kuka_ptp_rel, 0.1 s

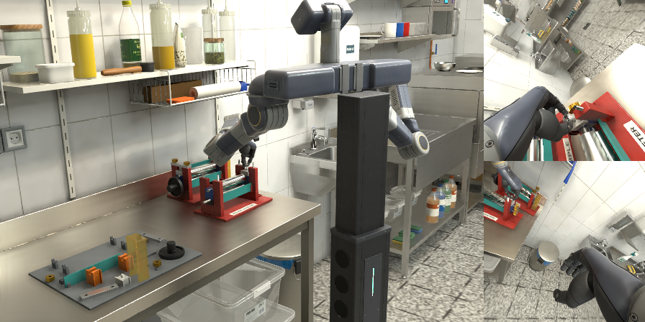R joints 100 53 -33 116 74 -114 -13, 281 -461 361, 0 0 -100, 100 0 0, 39, tips 15 20 125, 21 74 125, 4 75 126, -12 74 122, -28 76 109. L joints 1 60 -56 53 58 -58 -39, 617 -73 177, 20 7 -98, -31 95 0, 4, tips 15 -34 124, 15 -61 126, 7 -45 63, -10 -43 56, -22 -42 51. Torso joints 785. Base. Camera -1162 1144 768, 80 -54 -26, -56 -83 -3

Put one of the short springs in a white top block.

R: PTP_REL {A1 -0.02, A2 0.01, A3 0.00, A4 0.04, A5 0.00, A6 -0.01, A7 0.05}
R: GRIP(39.7)
L: PTP_REL {A1 -0.27, A2 0.19, A3 0.21, A4 -0.95, A5 0.56, A6 -0.18, A7 -0.54}
L: GRIP(0.0)
